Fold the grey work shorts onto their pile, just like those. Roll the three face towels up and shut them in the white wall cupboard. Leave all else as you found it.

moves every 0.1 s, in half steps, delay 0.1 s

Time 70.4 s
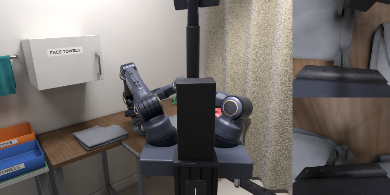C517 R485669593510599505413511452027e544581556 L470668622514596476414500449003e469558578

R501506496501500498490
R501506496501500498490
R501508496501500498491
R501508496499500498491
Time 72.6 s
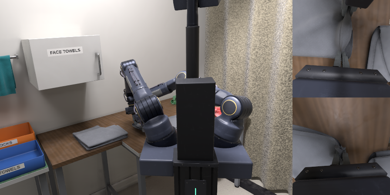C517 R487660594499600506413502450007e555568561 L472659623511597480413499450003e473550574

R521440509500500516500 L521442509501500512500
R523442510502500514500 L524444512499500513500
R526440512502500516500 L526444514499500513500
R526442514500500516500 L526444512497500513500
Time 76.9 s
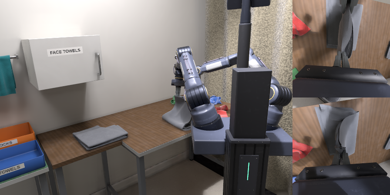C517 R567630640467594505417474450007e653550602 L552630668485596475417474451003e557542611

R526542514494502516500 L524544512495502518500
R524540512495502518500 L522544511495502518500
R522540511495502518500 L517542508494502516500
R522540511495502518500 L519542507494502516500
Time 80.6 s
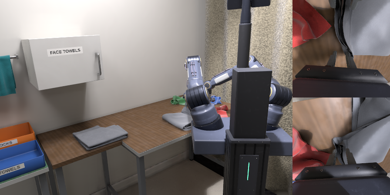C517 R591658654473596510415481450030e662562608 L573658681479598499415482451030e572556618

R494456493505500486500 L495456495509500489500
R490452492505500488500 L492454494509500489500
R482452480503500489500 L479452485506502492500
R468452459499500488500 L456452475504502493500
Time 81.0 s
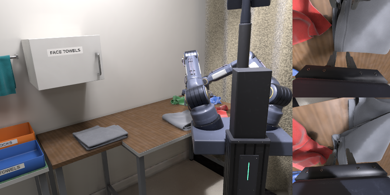C517 R589649652481597513414490450030e656554605 L571649680487599505414491450030e566546613

R457456439495502489500 L437456467502502493500
R453458432495502489500e459474480 L428458464502502493500
R454464432495502489500 L430462463502502493500
R454470432495502489500 L434470462502502493500
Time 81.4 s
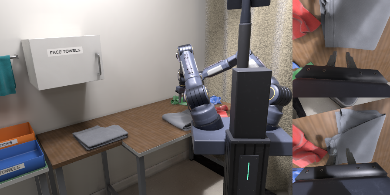C517 R579641640490599510413496451030e648548600 L557641673492599507413496451030e555536605

R453480432493502489540 L436478462500504494540
R450488431494502491500 L433486458498502494500
R450496431495500495500 L435494458
R450498431495500497500 L434498456495500497500
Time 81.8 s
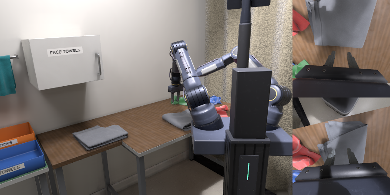C517 R569638626496600506412499452053e637546595 L543638665496600507412500453053e545531598

R450498429495500497500 L436500455
R448500429495500497500 L434500454495500497500
R445500428495500497500 L434500454495500497500
R446502430496500499500e454512483 L436500453495500497500
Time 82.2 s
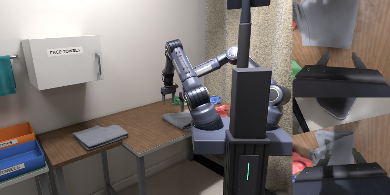C517 R558638611498600503412500453070e628546591 L529638655498600504412500453070e537530593

R445502428496500499500e456516483 L437502453496500499500
R447504427496500499500 L437504453496500499500
R457504441495500497500 L450504462496500499500
R480500470 L476500480
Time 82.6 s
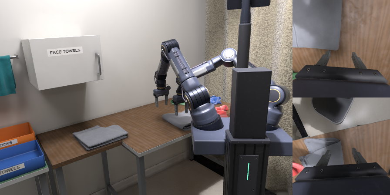C517 R547639597500600500412500453070e618549586 L517639647500600501412500453070e532529588

hold
R504498499501500502500
hold
hold
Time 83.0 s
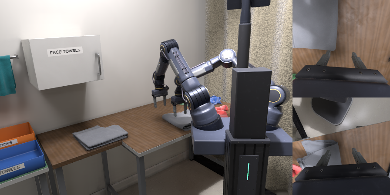C517 R547639597499600499412499453070e618549586 L516639646500600500412500453070e531529588

R504514514503500495484 L513514503501500496484
R505530528506498492500 L524528506504500493500
R505540532506498490500 L529538509506498490500
R506538529506500490500 L529536507506498490500
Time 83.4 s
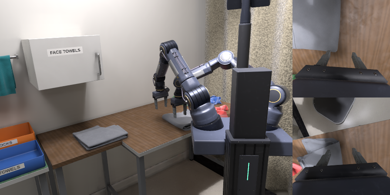C517 R547644601504600502412505452063e615553587 L520645647504600502412505452056e530531591

R509538525506500490500 L526538505506500490500
R510540520508498490500 L524540506507500488500
R509540516508498490500 L519540507506498490500
R509542512506500492500 L516540506504498493500
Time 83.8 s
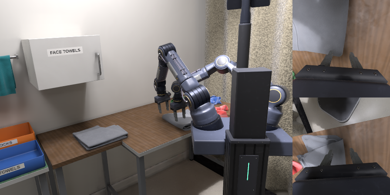C517 R548653606512599506413513452054e610559586 L524653649512599506413513452054e527536594

R510544508 L514540507503500495500
R512546505502500499500 L512542505
R511546503 L509544504
R507542502 L507542502
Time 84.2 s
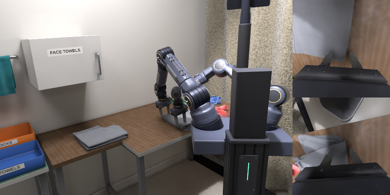C517 R550662608513599508414516452054e608564587 L526662651514599507413515452054e526542599

R504528501 L504528501
L504510499
hold
hold
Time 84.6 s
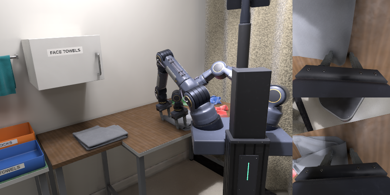C517 R551666608513599508414516452054e607566588 L527666651514599507413516452054e526544601

hold
R502488499 L502496499
R501478502 L504496501
R498480509 L504498501502500499500
R495492514499500498500
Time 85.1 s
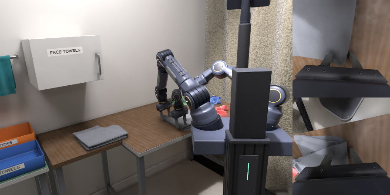C517 R550663609513599508414516452054e608565588 L527666651514599507413516452054e526544601

R495502514
R498508507500500500500 L501500498
R501516504 L501502498
R501520502 L501504498
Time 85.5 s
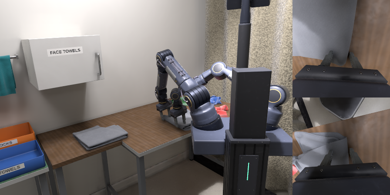C517 R549664611514599507414516452054e607568588 L527666651514599508414516452054e525545601

R502516499
hold
hold
R501498498
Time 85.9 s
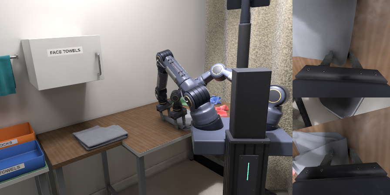C517 R549667612514599508414516452054e606569588 L527667651514599508414516452054e525545601

hold
R501502498 L502500499
R501504498 L502504499
R504506499 L502506499
R504506499 L501506498
L501506498
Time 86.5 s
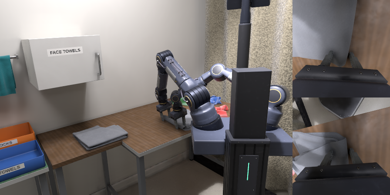C517 R550668612514599508414516452054e606570588 L528668651514599508414516452054e525546602

R501504498500500500493 L501504498500500500493
R501504498499500498500
R502504499501500496486 L501504498501500498486
R502504499503500495500 L501504498503500495500
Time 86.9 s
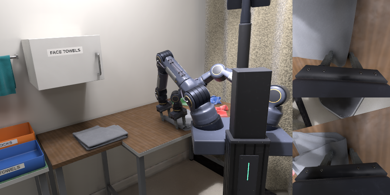C517 R550668612515599508414517452047e605571588 L528668651514599508414516452054e525546602

R501504498503500495490 L504504499504500493480
R501506496505500495490 L504504499504500493500
R501506496504500493490 L501504498504500493490
R501506496504500491500 L501504498506500490500
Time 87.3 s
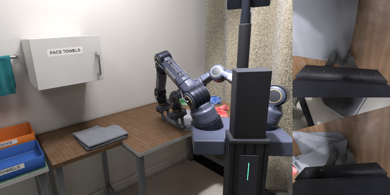C517 R550668612519598511415522453025e603572585 L528668652519598511414521453028e521547600

R501508498504500491493 L499506496506500490490
L501506498504500493490
R503506497501500498490 L501504498501500498491
R503506497500500500490 L501506498500500500491
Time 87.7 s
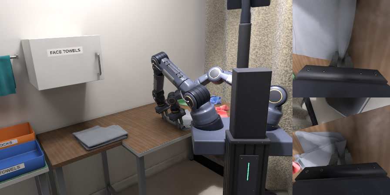C517 R549668612524596513416528454015e601573583 L528668651525596514416528454019e517548598

R505510496500500500493 L501506498499500502491
R505508496498500501493
R505506496498500501493
L501504498500500500493
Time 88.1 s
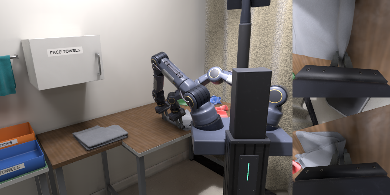C517 R549668612524596514416528454014e601573584 L528668651524596514416528454013e517548598

L501506498500500500493
R503508495500500500494 L502506499500500500495
R503506495500500500494 L502506499499500502495
R503506497498500499494 L501506498499500502495
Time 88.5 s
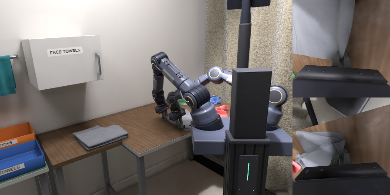C517 R549668612524596514416528454013e601573583 L528668651525596514416529454010e517548598

hold
R505508495 L501506498500500500500
R505508495500498500500
hold
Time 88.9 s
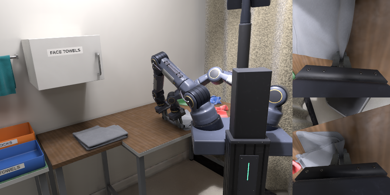C517 R549668612524596513416528454012e601573583 L528668651525596514416528454010e517548598

hold
hold
hold
R510478499 L509476502500500500500
R518450504499502498500 L516448504
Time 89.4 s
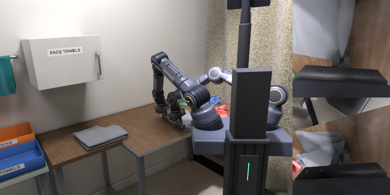C517 R550666612525596514416528453012e601572583 L528666652525596514416529454009e518547597

R522430506501502496500 L521428509501500498500
R522428506 L523424508
R523428508501500496500 L525426510501500496500
R528430511501500496500 L528428511501500496500
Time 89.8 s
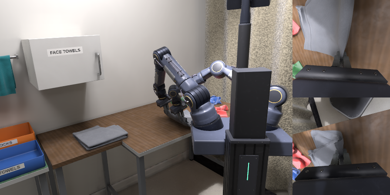C517 R554652614527595514416530454011e605562583 L532652654526595515417530454008e522538592

R530430512501500496500 L531430514503500495500
R533430514501500496500 L533430516
R535432513503500495500 L535432515503500497500
R535434515503500495500 L538432517503500495500
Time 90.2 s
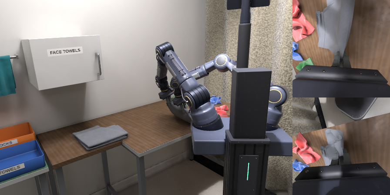C517 R560638618529594515417533454011e611553583 L539638657528595516417533454008e526532588

R538434517 L538434517
R538438517501500496500e533470506 L538436517501502496500
R540436516501500496500 L540436516
R542438516503500495500 L539436514503500495500
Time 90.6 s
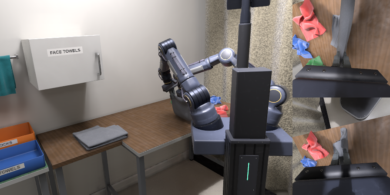C517 R568625621532593516418536455011e618545583 L546625661531594517418535455008e529527585

R542434518503498495500 L539434514505496495500
R543434515503494495500 L539434512505492495500
R546430517505492495500 L539430512503492495500
R550430515505492495500 L542430511503492495500
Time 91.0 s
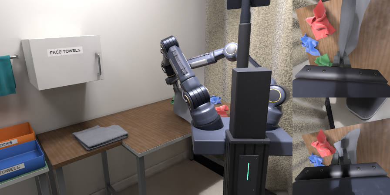C517 R576612625534592520421540453011e625537582 L554612664533592520421539453008e532524581

R552432515504492493500 L542430511504492493500
R552436515502492493500 L542436509504492493500
R551444513502492493500 L539444506504492493500
R554452514505492495500 L540452504505492495500
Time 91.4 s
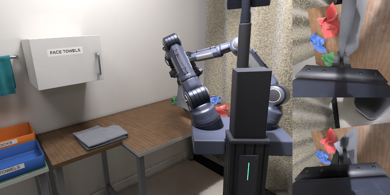C517 R586599629537590524426544449011e633531579 L562599667536590525426544449008e535521578

R556466514505490495500 L537464500505488495500
R553476513507484494500 L534474497507484494500
R553484511507480494500 L531484494507480494500
R553486511509476495500 L531486492509476494500
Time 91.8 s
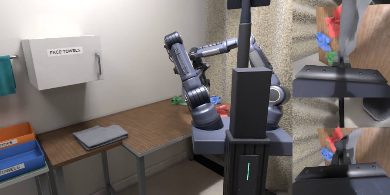C517 R597594632537587532433549444011e642525576 L569593667536587532433548444008e536518574

R553488511509474495500 L534488489509474494500
R553488511509474495500e558480484 L534486487511474493500
R555488510509474494500 L535488482509474495500
R556488510509474494500 L536488480509474495500
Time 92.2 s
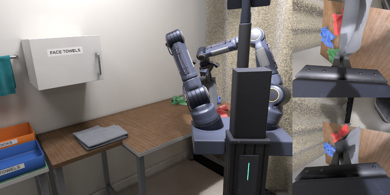C517 R608592635533584544447555436011e654520572 L576591665533584544446555436008e538516567

R556490508509474495500 L537490477509474495500
R556490508509474495500 L538490473509472494500
R558490507509474495500 L538490471509472495500
R557492505507474496500 L537492469509474495500
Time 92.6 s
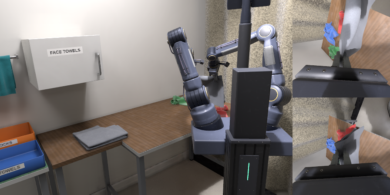C517 R619590637527580554461561431011e665516566 L583590660526580555461560431008e540513561

R557494503507474496500 L538492465509474494500
R558492501509474495500 L540494462509472494500
R558492501509474495500 L537492461509472494500
R558494501509474495500 L536494457509474494500
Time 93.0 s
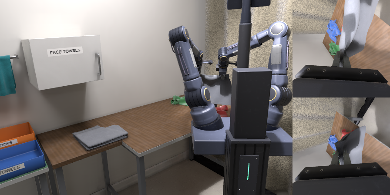C517 R631589638518575563477566428011e677514556 L591589653517575563476566429008e541512556

R558496501509474494500 L535494455509474494500
R554496500509476495500 L532496456509474494500
R537496498505486496500 L521496471507482496500
hold
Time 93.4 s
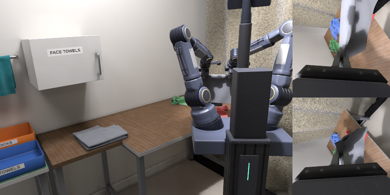C517 R642588639510571569490570429011e685513547 L597588645509571570489570430008e543511554

L499498498
R498500499500500500500
hold
hold
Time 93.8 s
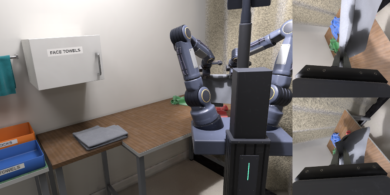C517 R642589639510572569491570429011e685513547 L597588645509571570490571430008e543511554

hold
hold
hold
R499498498 L497498497
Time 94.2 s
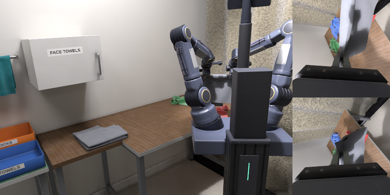C517 R642589639510572569490570429011e685513547 L597588645509571570490571430008e543511554

hold
hold
hold
hold
